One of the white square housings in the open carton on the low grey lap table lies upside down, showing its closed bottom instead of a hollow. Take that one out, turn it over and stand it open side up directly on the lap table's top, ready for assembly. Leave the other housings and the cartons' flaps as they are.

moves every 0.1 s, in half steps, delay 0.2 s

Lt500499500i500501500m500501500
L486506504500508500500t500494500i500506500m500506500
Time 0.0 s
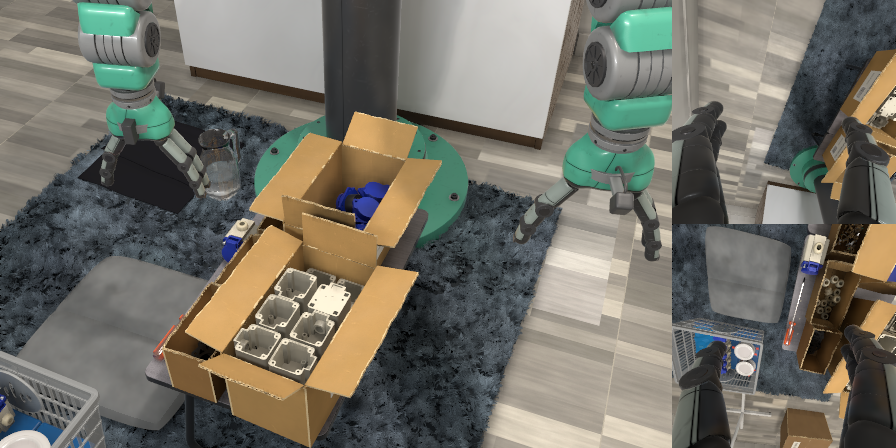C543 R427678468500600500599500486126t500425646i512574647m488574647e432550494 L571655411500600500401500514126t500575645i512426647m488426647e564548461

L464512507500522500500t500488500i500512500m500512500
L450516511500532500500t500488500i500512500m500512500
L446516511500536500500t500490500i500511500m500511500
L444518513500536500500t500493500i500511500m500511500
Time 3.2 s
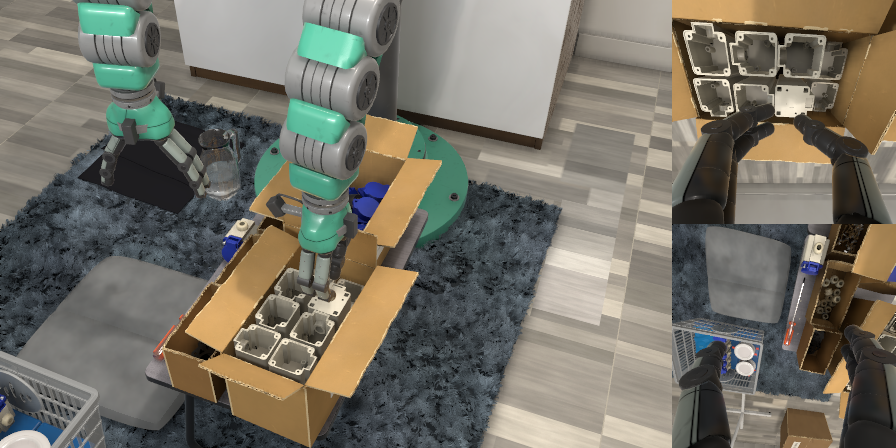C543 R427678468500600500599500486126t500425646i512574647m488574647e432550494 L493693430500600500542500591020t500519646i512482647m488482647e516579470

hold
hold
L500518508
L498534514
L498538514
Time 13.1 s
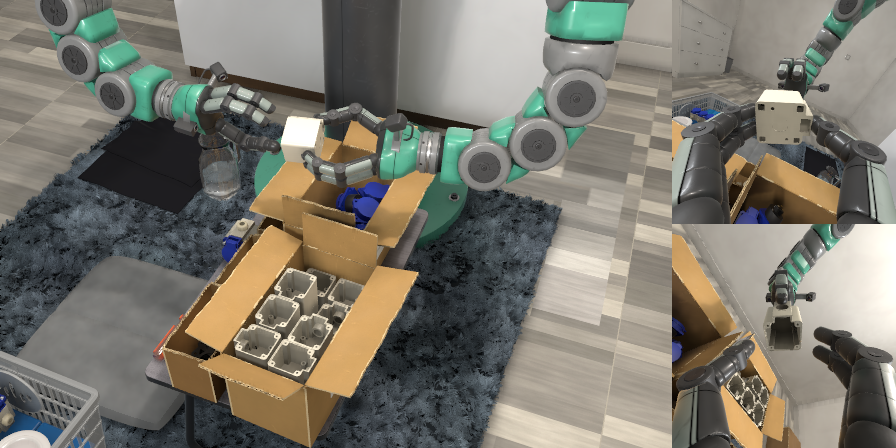C543 R470661476591508460493406466065t500459645i512540646m488540646e408594516 L490662471402500521520466592053t500535645i512465647m488465646e577605475

R548506479500502500500
R544506483 L500498500
R528502490
hold
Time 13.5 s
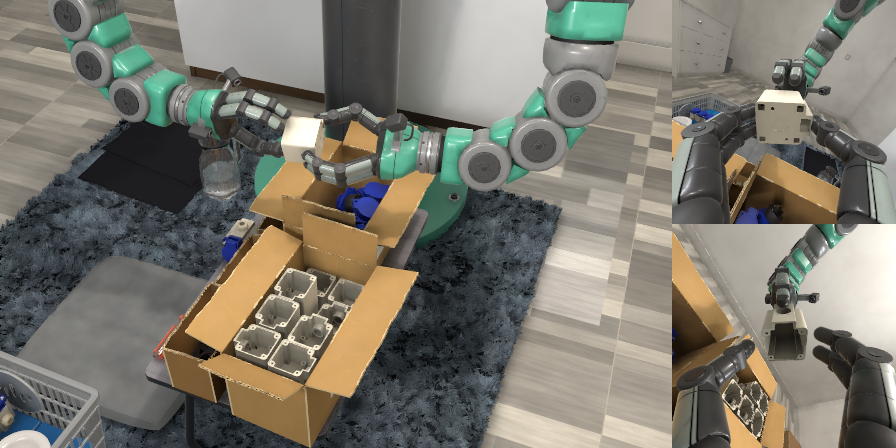C543 R477662474591508460493406466065t500459645i512540646m488540646e414595513 L490662471402500521520466592053t500535645i512465647m488465646e578605475

hold
hold
Rt500506500i500494500m500494500
Rt500511500i500489500m500489500
Rt500512500i500488500m500488500
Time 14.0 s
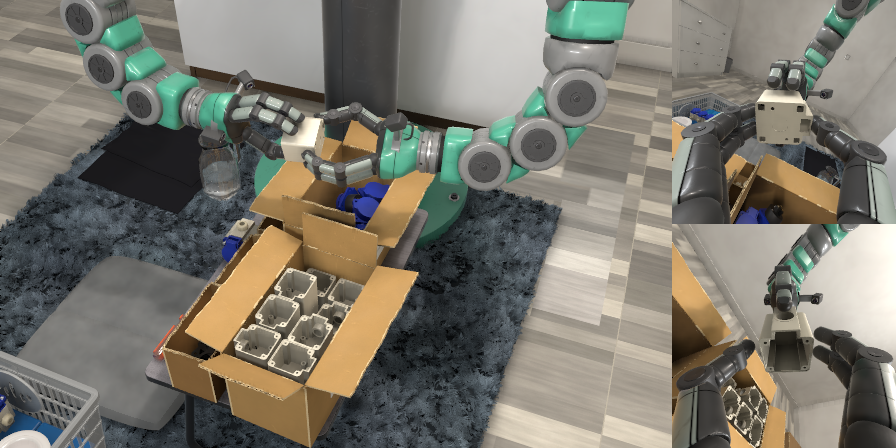C543 R481663472591508460493406466065t500459645i512540646m488540646e416595512 L490662471402500521520466592053t500535645i512465647m488465646e578605475

Rt500503500i500498500m500498500
Rt500503499i500497499m500498499
R500502500t500508498i500494499m500494499
Rt500510497i500491498m500491498
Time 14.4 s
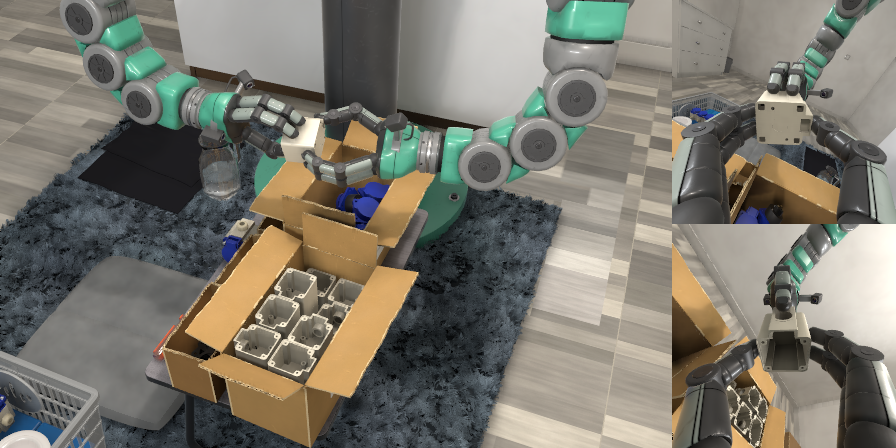C543 R481662472591508459493406466048t500468645i512533646m488533646e416595512 L490662471402500521520466592053t500535645i512465647m488465646e578605475

Rt500512497i500488498m500488498
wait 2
Lt500493499i500506499m500506499
Lt500501500i500501500m500501500
Li500499500m500499500
Lt500501500i500498500m500498500
L500500500t500501500i500498500m500498500
Lt500503500i500497500m500497500
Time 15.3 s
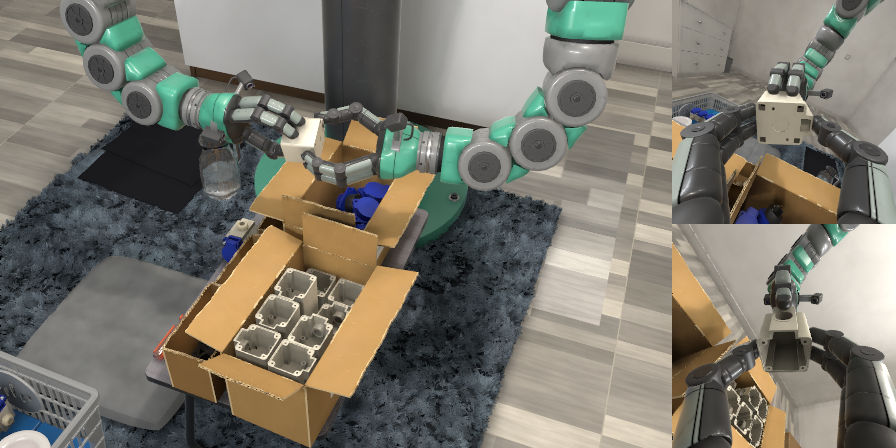C543 R481663472591508459493406466045t500470645i512532646m488532646e416595512 L490662471402500521520466592056t500537645i512464647m488464646e578605475

Lt500506500i500495500m500495500
Lt500505500i500496500
Lt500503500
hold
